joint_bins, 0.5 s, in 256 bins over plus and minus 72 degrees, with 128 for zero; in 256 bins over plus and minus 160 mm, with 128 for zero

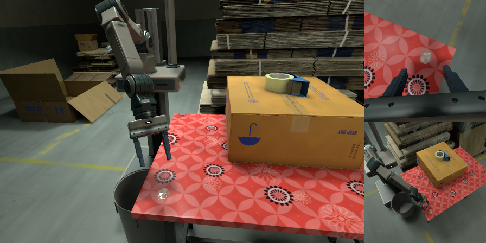R joints -2 65 27 74 132 -16 21, 766 247 851, 49 28 -83, 50 -87 0, 68. Torso joints 559. Camera 1267 409 1214, -89 -14 -43, -14 99 -4

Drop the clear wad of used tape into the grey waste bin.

127 133 129 122 128 127 126 158 128
